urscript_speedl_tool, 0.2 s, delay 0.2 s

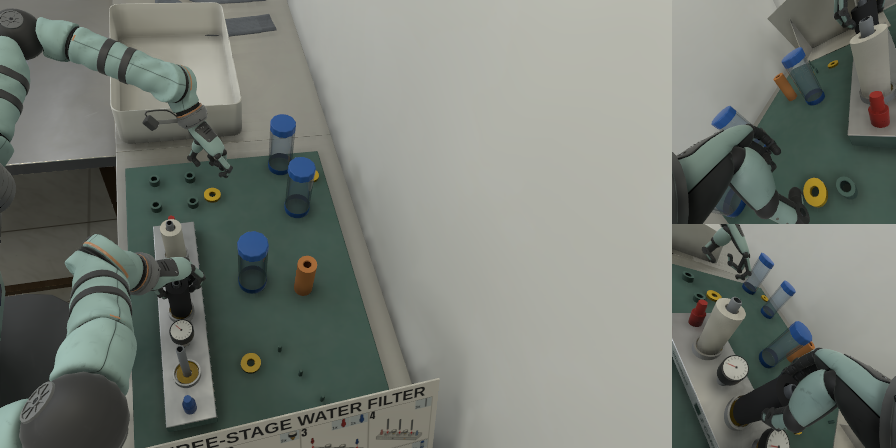R -165 843 426, 0 100 0, 86 0 52, 32, tips 12 16 104, 18 61 105, 3 60 106. L -156 887 735, -6 99 -14, -91 0 42, 31, tips 13 -9 91, 13 -69 91, 5 -37 62. Base. Camera 985, 11 81 57, 99 -14 0

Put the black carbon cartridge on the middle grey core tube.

speedl(in_tool([0.000, -0.001, 0.005, 0.00, 0.00, 0.00]), a=5) # right
rq_move(142) # right
set_thumb([-0.001, -0.019, 0.001]) # right
set_index([0.001, 0.012, 0.000]) # right
set_middle([0.000, 0.008, -0.001]) # right
speedl(in_tool([0.000, 0.000, 0.000, 0.00, 0.00, 0.00]), a=5) # left
rq_move(156) # left
set_thumb([0.000, 0.000, 0.000]) # left
set_index([0.000, 0.000, 0.000]) # left
set_middle([0.000, 0.000, 0.000]) # left
set_base([0.000, 0.000, 0.00])
